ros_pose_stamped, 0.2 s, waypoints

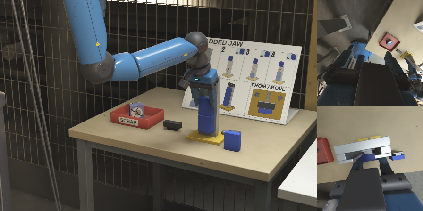R 394 -546 939, 36 -13 -92, -34 -94 0, 48. L 632 -87 1179, 0 0 -100, 0 -100 0, 94. Base. Camera -1260 -673 1460, 94 16 -31, 17 -99 0
right_pose: {position: {x: 0.3939, y: -0.5461, z: 0.9390}, orientation: {x: 0.967, y: -0.167, z: 0.191, w: 0.033}}
right_gripper: {position: 0.0478}
left_pose: {position: {x: 0.6316, y: -0.0872, z: 1.1793}, orientation: {x: -1.000, y: 0.000, z: 0.000, w: 0.000}}
left_gripper: {position: 0.0940}
base: {forward: 0.0000, left: 0.0000, turn_left: 0.000}

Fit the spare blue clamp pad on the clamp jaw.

right_pose: {position: {x: 0.3943, y: -0.5462, z: 0.9387}, orientation: {x: 0.967, y: -0.167, z: 0.187, w: 0.035}}
right_gripper: {position: 0.0718}
left_pose: {position: {x: 0.6316, y: -0.0873, z: 1.1793}, orientation: {x: -1.000, y: 0.000, z: 0.000, w: 0.000}}
base: {forward: 0.0000, left: -0.0002, turn_left: 0.000}
